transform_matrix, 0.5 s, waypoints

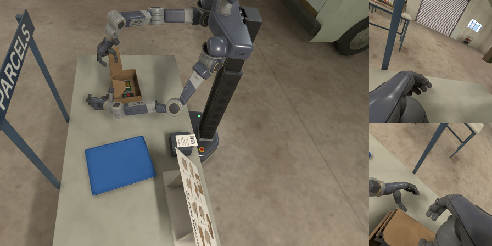R 603 126 287, -25 -7 -97, 93 25 -26, 44, tips 15 17 124, 24 76 125, 6 76 125, -10 40 66, -21 39 59. L 685 189 75, 17 -86 -47, -98 -19 0, 80, tips 15 1 124, 21 -94 125, 4 -94 125, -13 -95 122, -27 -95 107. Base. Camera 344 1101 1117, -13 -58 -80, -99 2 15
right matrix: -0.256 0.933 -0.252 0.603 0.967 0.247 -0.068 0.126 -0.002 -0.261 -0.965 0.287; gripper: 0.044; thumb: 0.015 0.017 0.124; index: 0.024 0.076 0.125; middle: 0.006 0.076 0.125; ring: -0.010 0.040 0.066; little: -0.021 0.039 0.059
left matrix: 0.091 -0.982 0.168 0.685 -0.464 -0.191 -0.865 0.189 0.881 0.001 -0.473 0.075; gripper: 0.080; thumb: 0.015 0.001 0.124; index: 0.021 -0.094 0.125; middle: 0.004 -0.094 0.125; ring: -0.013 -0.095 0.122; little: -0.027 -0.095 0.107
base: 0.000 0.000 0.000

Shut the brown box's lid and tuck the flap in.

right matrix: -0.259 0.935 -0.244 0.609 0.966 0.250 -0.066 0.126 0.000 -0.252 -0.968 0.276; index: 0.024 0.077 0.125
left matrix: 0.091 -0.982 0.168 0.685 -0.465 -0.191 -0.864 0.188 0.881 0.001 -0.474 0.076; index: 0.021 -0.095 0.125; middle: 0.004 -0.095 0.125; little: -0.027 -0.096 0.107
